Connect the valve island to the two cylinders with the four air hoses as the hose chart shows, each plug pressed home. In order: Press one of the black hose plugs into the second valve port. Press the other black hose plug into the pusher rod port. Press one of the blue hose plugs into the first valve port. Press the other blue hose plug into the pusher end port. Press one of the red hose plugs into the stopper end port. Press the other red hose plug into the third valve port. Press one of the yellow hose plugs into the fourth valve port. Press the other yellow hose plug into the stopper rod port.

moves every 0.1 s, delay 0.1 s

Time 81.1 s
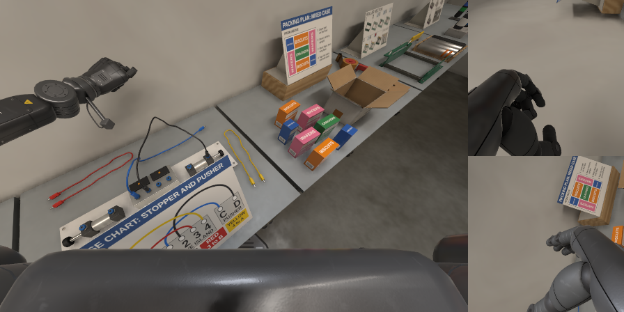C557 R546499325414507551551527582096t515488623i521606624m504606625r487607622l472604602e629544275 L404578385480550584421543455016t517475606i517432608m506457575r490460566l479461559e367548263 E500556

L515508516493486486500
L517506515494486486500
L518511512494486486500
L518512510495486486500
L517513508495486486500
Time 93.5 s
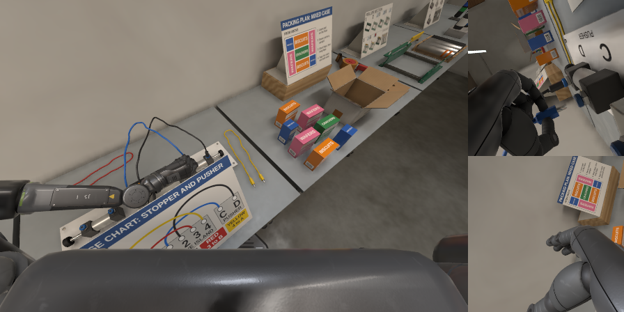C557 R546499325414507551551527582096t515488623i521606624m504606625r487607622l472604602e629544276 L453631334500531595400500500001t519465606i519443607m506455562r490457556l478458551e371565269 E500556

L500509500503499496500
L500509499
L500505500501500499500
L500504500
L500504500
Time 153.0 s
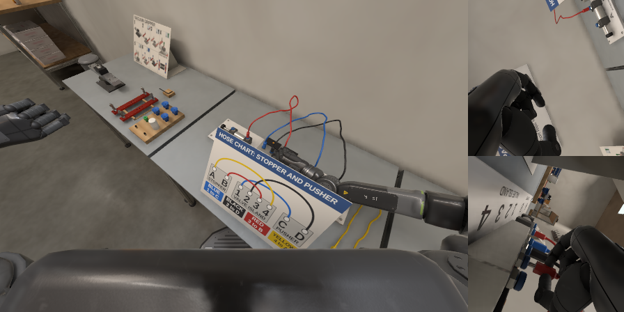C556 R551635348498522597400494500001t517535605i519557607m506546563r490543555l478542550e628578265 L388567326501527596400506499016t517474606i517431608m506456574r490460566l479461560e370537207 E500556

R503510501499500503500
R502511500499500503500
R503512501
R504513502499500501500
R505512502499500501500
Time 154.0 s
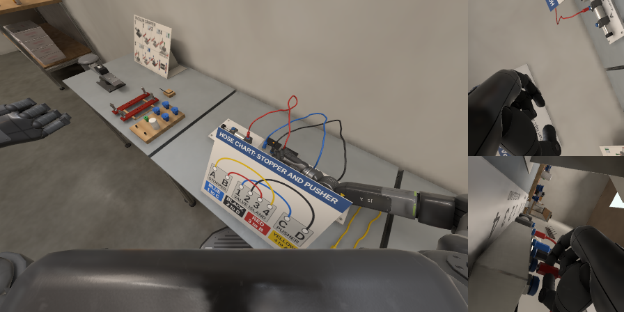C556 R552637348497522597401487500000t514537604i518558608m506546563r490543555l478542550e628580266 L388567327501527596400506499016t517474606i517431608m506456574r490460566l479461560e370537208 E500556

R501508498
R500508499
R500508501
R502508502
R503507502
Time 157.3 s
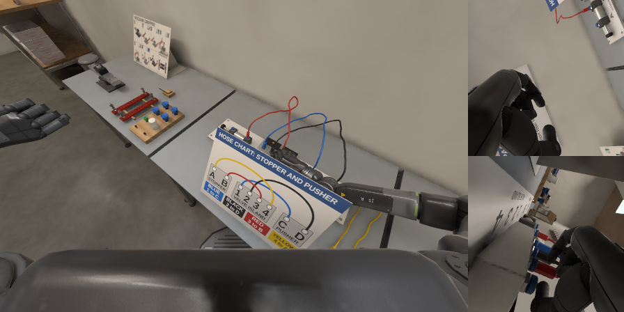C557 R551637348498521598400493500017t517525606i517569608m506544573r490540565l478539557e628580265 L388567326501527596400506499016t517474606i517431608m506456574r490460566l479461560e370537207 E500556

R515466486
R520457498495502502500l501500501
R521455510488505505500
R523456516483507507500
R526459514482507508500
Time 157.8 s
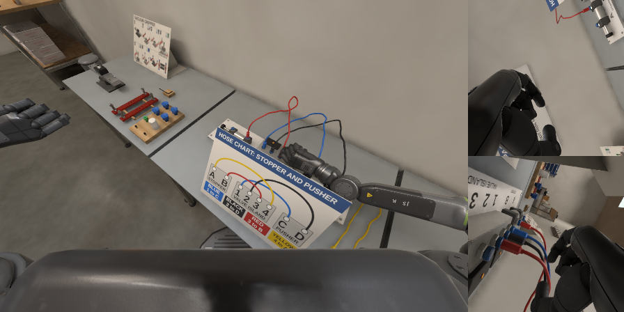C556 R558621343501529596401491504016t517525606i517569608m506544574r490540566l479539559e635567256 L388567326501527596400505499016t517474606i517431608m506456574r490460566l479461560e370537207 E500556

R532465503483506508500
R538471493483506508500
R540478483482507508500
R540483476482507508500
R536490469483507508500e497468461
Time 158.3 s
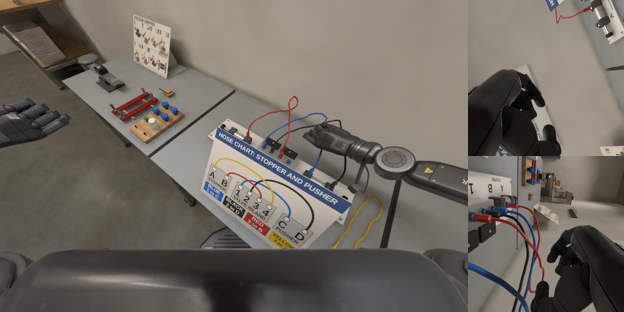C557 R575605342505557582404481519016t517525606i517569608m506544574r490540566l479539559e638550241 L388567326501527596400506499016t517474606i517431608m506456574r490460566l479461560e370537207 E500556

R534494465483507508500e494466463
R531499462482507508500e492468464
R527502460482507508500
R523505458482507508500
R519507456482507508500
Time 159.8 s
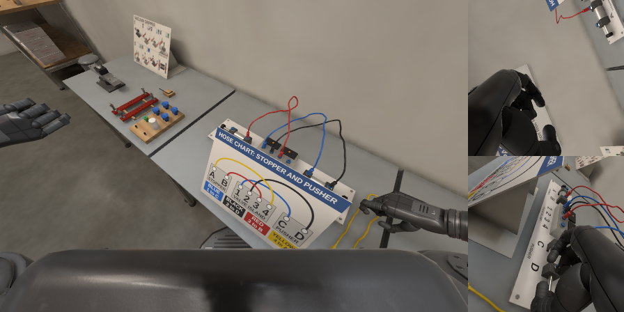C556 R599619274487599504428488569016t517525606i517569608m506544574r490540566l479539559e626515209 L388567327501527596400505499016t517474606i517431608m506456574r490460566l479461560e369537207 E500556

R491533465484506507500e510511514
R488537469486504506500e514520515
R485542477491503504500e517528517
R483543487496501501500
R485538496
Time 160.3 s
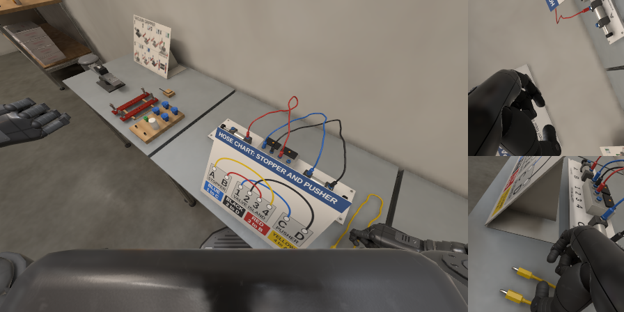C556 R593637255476595481436499577016t517525606i517569608m506544574r490540566l479539559e631523216 L388567327501527596400505499016t517474606i517431608m506456574r490460566l479461560e369537207 E500556

R488529502
R493517504
hold
hold
hold
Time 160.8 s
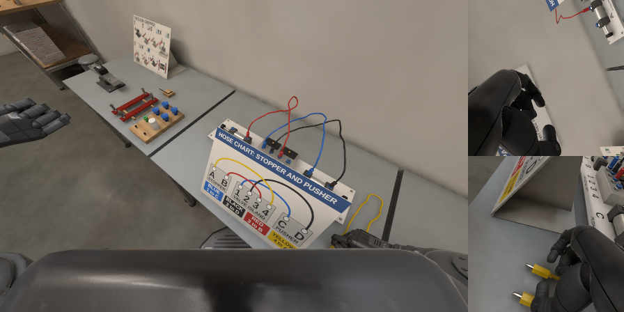C556 R588650254476595481436500577016t517525606i517569608m506544574r490540566l479539559e635535221 L388567326501527596400505499016t517474606i517431608m506456574r490460566l479461560e369537207 E500556

hold
hold
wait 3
R495504507
R490510512
R489515513499501500500
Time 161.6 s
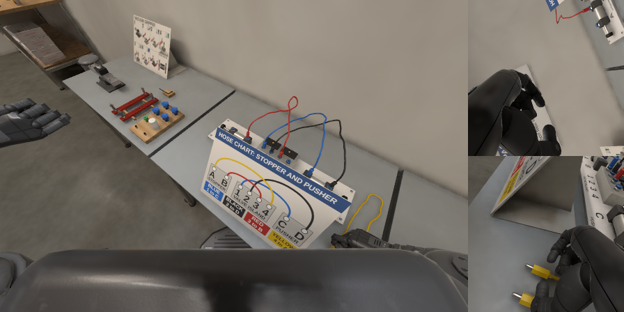C556 R588650255476595481436499577016t517525606i517569608m506544574r490540566l479539559e636536222 L388567327501527596400505499016t517474606i517431608m506456574r490460566l479461560e369537207 E500556

R493517510
R496516506
R499514502
R500511501
R501508501
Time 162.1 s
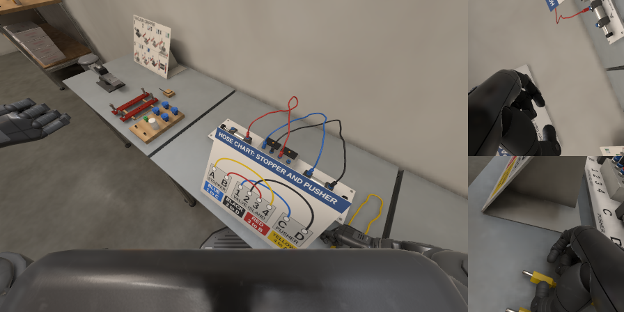C556 R584658259476595480437500577016t517525606i517569608m506544574r490540566l479539559e638544228 L388567326501527596400505499016t517474606i517431608m506456574r490460566l479461560e369537207 E500556

R500505501
hold
hold
Rt500502501i500498501
Rt500504501i500496501
Ri500496501
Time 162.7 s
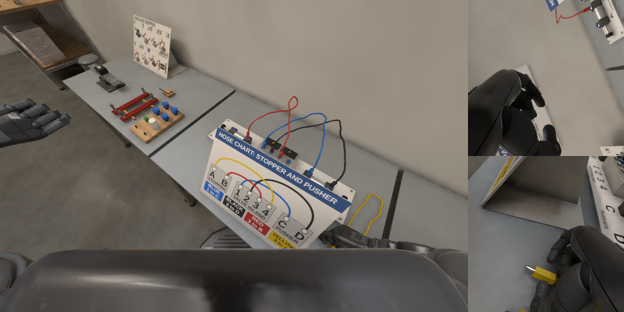C556 R584660259476595480437500577016t517525606i517569607m506544574r490540566l479539559e638546229 L388567326501527596400505499016t517474606i517431608m506456574r490460566l479461560e370537207 E500556

Rt500504500i500495500
Ri501495500
Rt500503500i501495500
Rt499497500i500495500
Ri500495500
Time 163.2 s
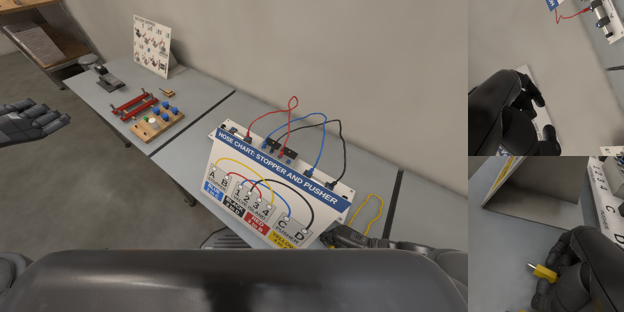C556 R584660259476595480437500577009t518529606i518562607m506544574r490540566l479539559e638546229 L388567326501527596400506499016t517474606i517431608m506456574r490460566l479461560e370537207 E500556

Rt499497501i500496501
Ri501496501
Ri501496501
Ri500498500
Rt500508498i501494496m500500499r500500499l500500499
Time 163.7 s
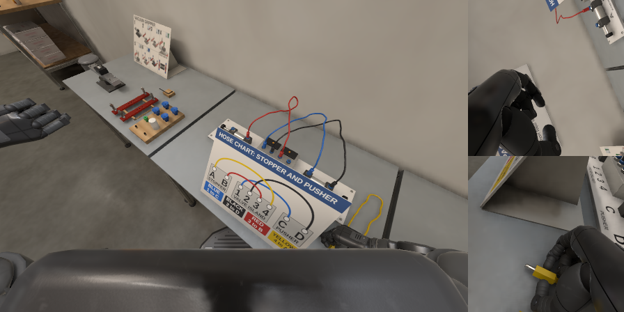C556 R584660259476595480437500577008t518527606i519555608m506544574r490540566l479539559e638546229 L388567326501527596400506499016t517474606i517431608m506456574r490460566l479461560e370537207 E500556

Rt501516494i502487491m500500497r500500497l500500497
Rt502522490i504482486
Rt502519491m500500497r500500497
Rt502520489i504479486m500500497r500500497l501501498
Rm500500497l501501498
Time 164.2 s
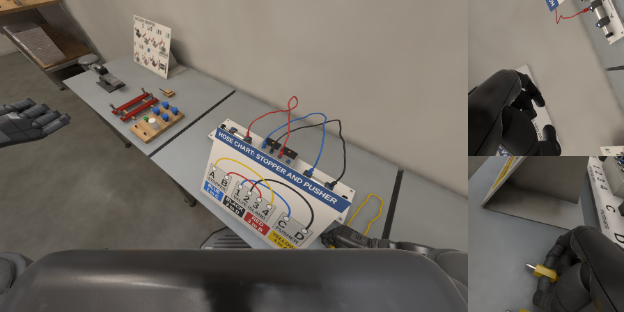C556 R584660259476595480437500577002t518532606i519555607m506544571r490540563l479539556e638546229 L388567326501527596400505499016t517474606i517431608m506456574r490460566l479461560e369537207 E500556

Rm500500497r500500497l501501498
Rm500500497r500500497l500500498
hold
Rm500500497r500501497l500500498
hold
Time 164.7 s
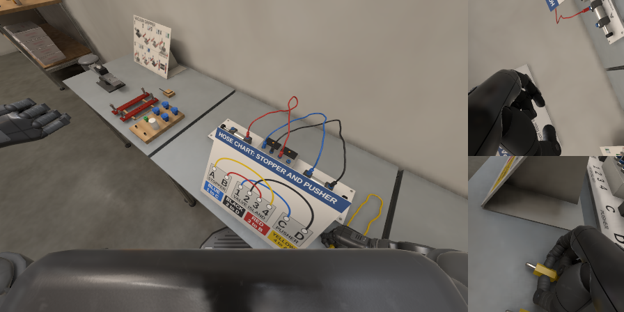C556 R584660259476595480437500577002t518533606i519555608m507544566r490540558l479540553e638546229 L388567327501527596400505499016t517474606i517431608m506456574r490460566l479461560e369537208 E500556

Rm500500497l500501498
hold
Rm500501498r499501499
R502496503
R505487505
R509474508503498499500t501517489i504480486r500502499l500501500
R512463511508496496500t501512491i504483489l500501499
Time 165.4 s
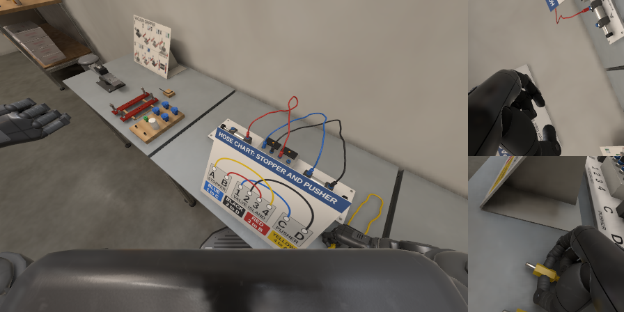C556 R585658260476595480437500577002t518533607i519555608m507545562r490542556l478541551e638544228 L388567327501527596400505499016t517474606i517431608m506456574r490460566l479461560e369537207 E500556

R515455514513494493500t500508494i502487492m500501499r500501498
R515452517516493492500t500506495i502487493m500500499r500501499
R515452521517492492500t501509493i503485491
R515452525517492492500t501511492i501483490m500500501r500500501
R515454528517492492500t502514490i502482488m500500501l500500501
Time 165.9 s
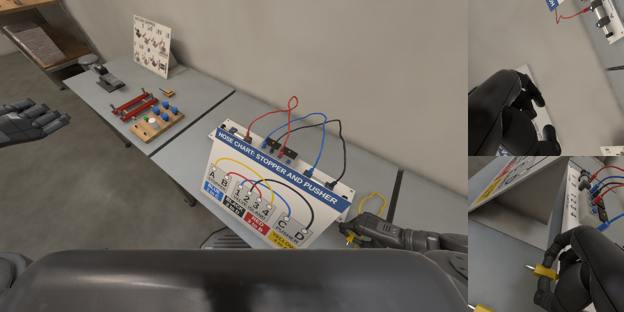C556 R592637268488599500429491569003t517533607i520556609m507545561r490544555l478542550e632526215 L388567326501527596400505499016t517474606i517431608m506456574r490460566l479461560e369537207 E500556

R513457530517492492500t502516489i504480486
R512459533517492492500t502518488i504479485
R511460536517492492500t502519487i504478484
R509462540518492492500i505478484
R507466542518492492500t502517489i504480486
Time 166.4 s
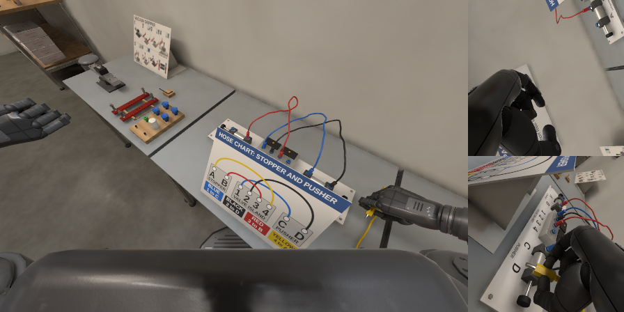C556 R599617282499597526419485556002t518533607i519555608m507545562r490543556l478542551e625518206 L388567327501527596400505499016t517474606i517431608m506456574r490460566l479461560e369537207 E500556

R504469546518492492500t502518487i505478484
R502473547517492492500t502516489i505480486
R498476549517492492500i504480487
R493479550518492492500i505480486
R487482549518493492500t501514490i504481488
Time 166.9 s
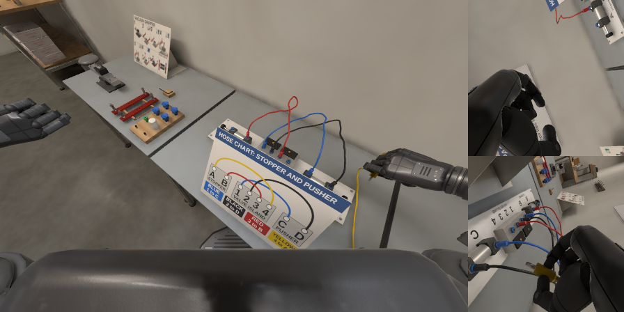C556 R601599308507582556409482536002t518533607i519555608m507545562r490543556l478542551e629524209 L388567327501527596400505499016t517474606i517431608m506456574r490460566l479461560e369537207 E500556

R480485547518493491500t501517488i505480486
R472488544517492491500t501519487i505478484
R464492540517492492500
R459498533517492492500
R454503526518492492500
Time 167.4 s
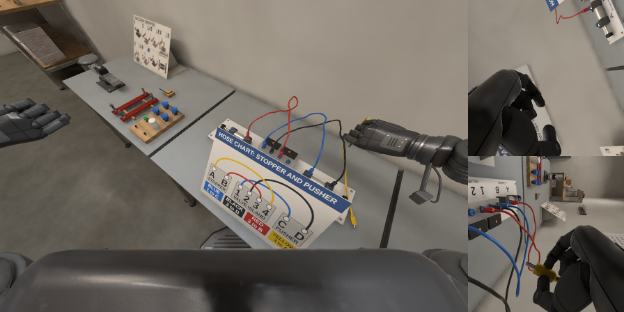C556 R591591330508563577403487520002t518533607i519555608m507545562r490543556l478542551e636535224 L388567326501527596400505499016t517474606i517431608m506456574r490460566l479461560e369537207 E500556

R452512520518492491500
R453520514517492491500
R457530510514494493500
R464540506509496497500
R475550503t501515489i504482488r500500499
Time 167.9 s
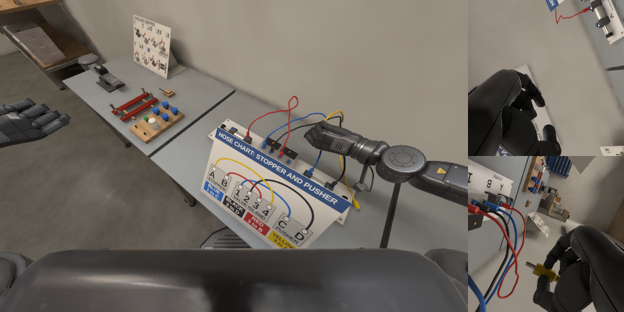C556 R566598341503534594400499504002t518533607i519555608m507545562r490543556l478542551e638551243 L388567326501527596400505499016t517474606i517431608m506456574r490460566l479461560e370537207 E500556

R486555500t500510493i503485492m500500499l500500499
R493553499t500512491i503483490
R498546499500500499500t501514490i504481488m499500500l501500500
R500534500t501517488i505479485m500500501
R501526500t501516489i504480486
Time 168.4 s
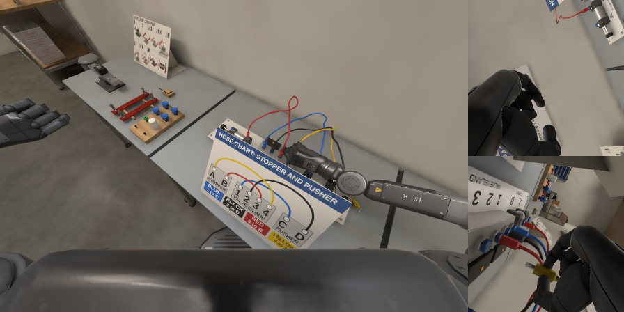C557 R559621341502531595400499502002t518533607i519556609m507545562r490543555l477542550e635566254 L388567326501527596400505499016t517474606i517431608m506456574r490460566l479461560e370537207 E500556

R501516501i504479486
Ri504480487
R501501501t500512491i503483489
Rt500508494i503486493m500500499
Rt500507494i502488493
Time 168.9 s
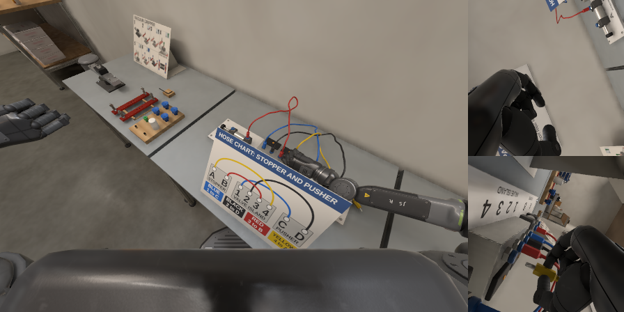C557 R559630341502531595400500502002t518533607i519556609m507545563r490543555l478542550e634570256 L388567326501527596400505499016t517474606i517431608m506456574r490460566l479461560e370537207 E500556

Rt500508494i503486493
Rt500507494i503487493
Rm500500501
hold
hold
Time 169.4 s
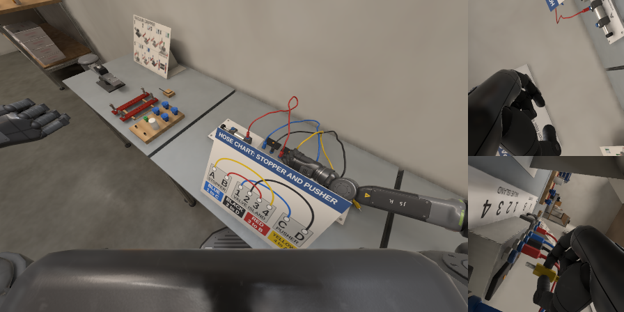C556 R559630341502531595400500502003t518533607i518556609m507545562r490543555l478542550e634570256 L388567326501527596400505499016t517474606i517431608m506456574r490460566l479461560e370537207 E500556

hold
hold
hold
hold
hold
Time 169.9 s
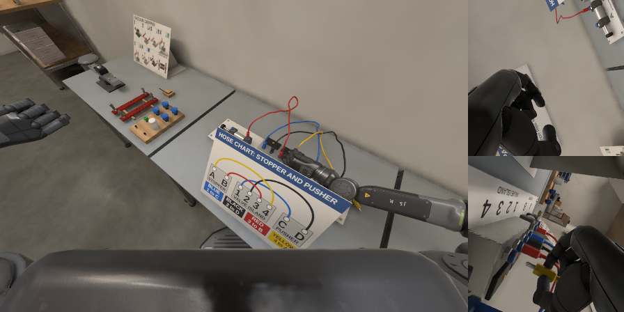C556 R559630341502531595400500502003t518533607i518556609m507545563r490543555l478542550e634570256 L388567326501527596400506499016t517474606i517431608m506456574r490460566l479461560e370537207 E500556

hold
hold
hold
hold
hold
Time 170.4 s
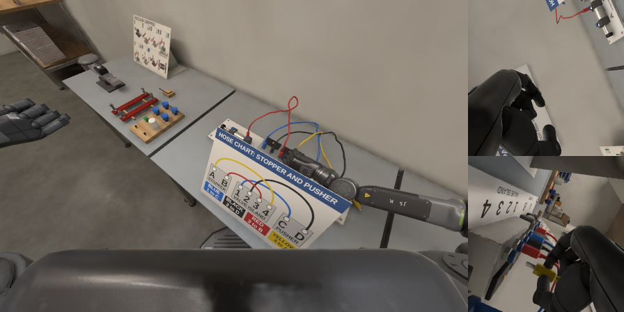C556 R559630341502531595400500502003t518533607i518556609m507545563r490543555l478542550e634570256 L388567326501527596400506499016t517474606i517431608m506456574r490460566l479461560e370537207 E500556

hold
hold
hold
hold
Rt499507495i503487492
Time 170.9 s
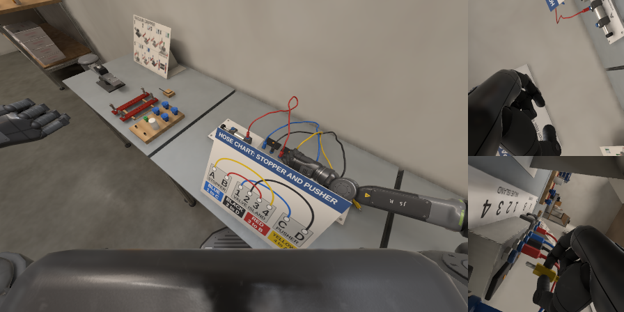C556 R559630341502531595400500502003t518533607i518556609m507545563r490543555l478542550e634570256 L388567326501527596400505499016t517474606i517431608m506456574r490460566l479461560e370537207 E500556

hold
hold
hold
hold
hold
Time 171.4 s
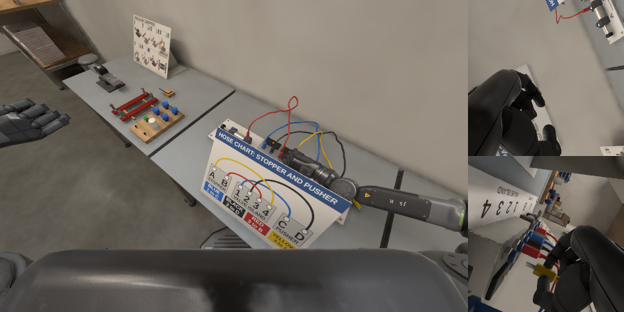C556 R559630341502531595400500502003t518533607i518556609m507545563r490543555l478542550e634570256 L388567326501527596400505499016t517474606i517431608m506456574r490460566l479461560e370537207 E500556

Rt499508494i503486492
Rt499507494i503487492
hold
hold
R501503501500500501500
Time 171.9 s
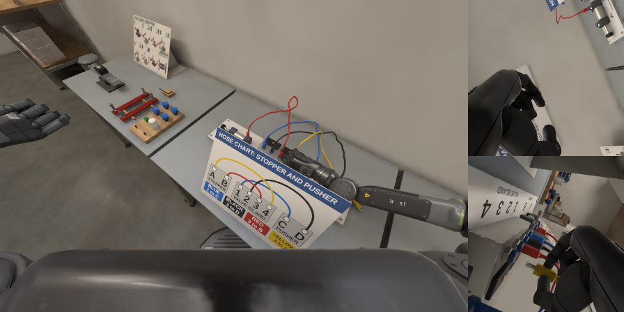C556 R559630341502531595400500502003t518533607i518556609m507545563r490543555l478542550e634570256 L388567326501527596400505499016t517474606i517431608m506456574r490460566l479461560e370537207 E500556

R501506501500499503500t499509494i503485491
R501508501500499503500
R501508501500500503500
R501507501500500503500
R501506502500500503500
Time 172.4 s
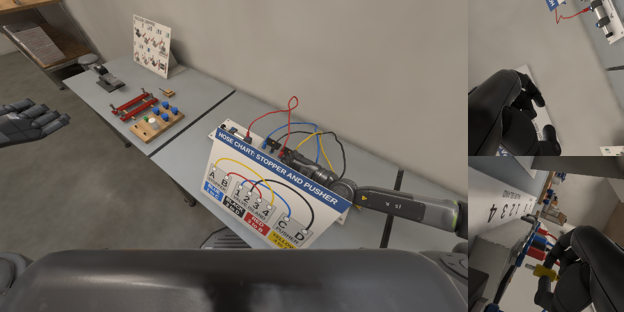C557 R559633341500531595400496502003t517533607i519556609m507545563r490543555l478542550e633572256 L388567326501527596400505499016t517474606i517431608m506456574r490460566l479461560e370537207 E500556

R502505503
R502504504500500501500
R504503502t501512492i503482489
R505503500t502514490i504480486r500500501
R504503498t503517488i504478484
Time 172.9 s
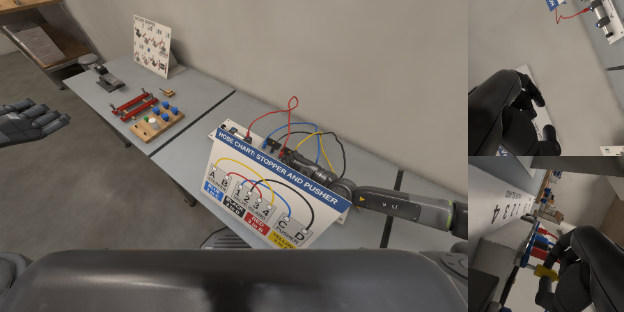C556 R560634342499530595400493502002t516533607i519556609m507545563r490543555l478542550e633573257 L388567326501527596400506499016t517474606i517431608m506456574r490460566l479461560e370537207 E500556

R502504497t503519487i505476482
R501504497t503521485i506474480
R499504498t503522484i506474478
R498504500t504522484
R498504502
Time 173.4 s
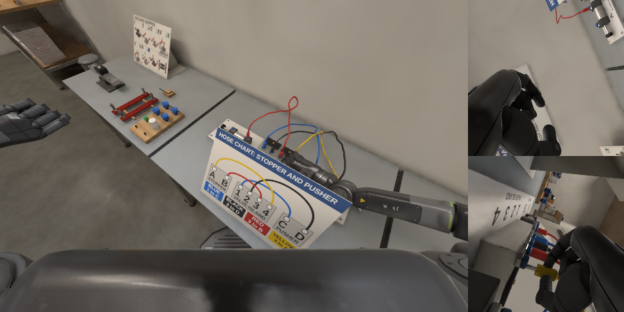C556 R559635341500530595400493502001t515534606i519556609m507545563r490543556l478542551e633573256 L388567326501527596400506499016t517474606i517431608m506456574r490460566l479461560e370537207 E500556

R500503503
R502503503
R503502501i506474480
R503502499
R503502499
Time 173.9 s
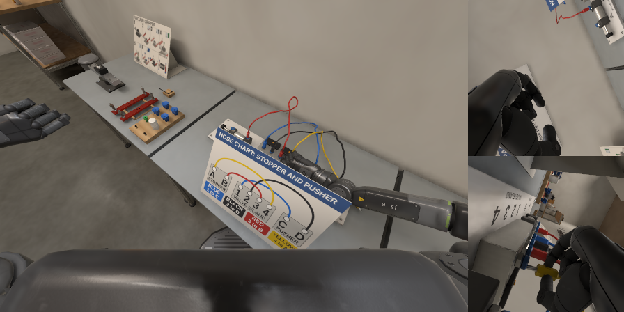C556 R559635342499530595400493502001t515535606i519556609m507545563r490543556l478542551e633573257 L388567326501527596400506499016t517474606i517431608m506456574r490460566l479461560e370537207 E500556

hold
hold
R501500501t505519486i506475481
R500498501
R500495501t505518487i505476482
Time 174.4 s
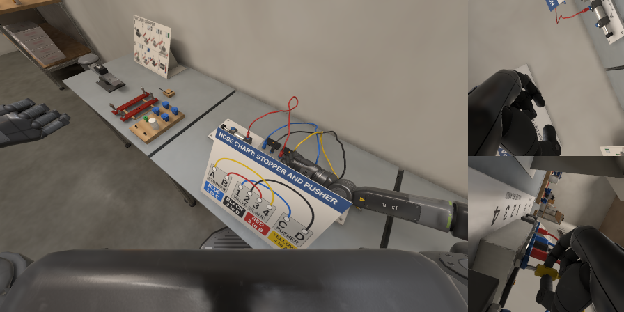C556 R559634341500531595400493502001t515535606i519556609m507545563r490543556l478542551e633573257 L388567326501527596400506499016t517474606i517431608m506456574r490460566l479461560e370537207 E500556

R500492501t504516488i505478484r499500499
Rt503512491i504481488m500500499l500500499
Rt503507494i503485491m500500498r499501498
Rt501505495i502487493m500500499r500501499
Rt501505495i503486492
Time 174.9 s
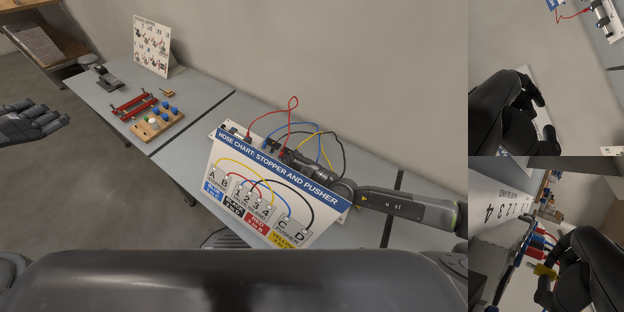C556 R559632341499531595400493502002t519534607i518556609m507545561r489544555l478542550e633572256 L388567326501527596400505499016t517474606i517431608m506456574r490460566l479461560e370537207 E500556

Rm500500501l500500501
hold
hold
R501500501
hold
